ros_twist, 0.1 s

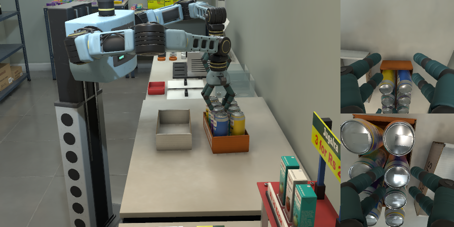R 493 -17 150, 0 -1 -100, -88 -47 0, 40, tips 19 -28 130, 19 28 131, -19 27 131, -19 -27 130. L 424 224 215, 1 -1 -100, 91 40 0, 49, tips 19 32 131, 19 -32 131, -19 -32 131, -19 32 131. Base. Camera 849 -1467 699, -33 87 -36, 94 34 -3

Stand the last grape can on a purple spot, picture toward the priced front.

right_twist: {linear: {x: -0.028, y: -0.210, z: 0.110}, angular: {x: 0.00, y: 0.00, z: 0.00}}
right_gripper: {position: 0.043}
right_thumb: {thumb_x: 0.000, thumb_y: 0.000, thumb_z: 0.000}
right_index: {index_x: 0.000, index_y: 0.000, index_z: 0.000}
right_middle: {middle_x: 0.000, middle_y: 0.000, middle_z: 0.000}
right_ring: {ring_x: 0.000, ring_y: 0.000, ring_z: 0.000}
left_twist: {linear: {x: -0.024, y: 0.110, z: 0.041}, angular: {x: 0.00, y: 0.00, z: 0.00}}
left_gripper: {position: 0.049}
left_thumb: {thumb_x: 0.000, thumb_y: 0.000, thumb_z: 0.000}
left_index: {index_x: 0.000, index_y: 0.000, index_z: 0.000}
left_middle: {middle_x: 0.000, middle_y: 0.000, middle_z: 0.000}
left_ring: {ring_x: 0.000, ring_y: 0.000, ring_z: 0.000}
cmd_vel: {linear: {x: 0.000, y: 0.000}, angular: {z: 0.00}}
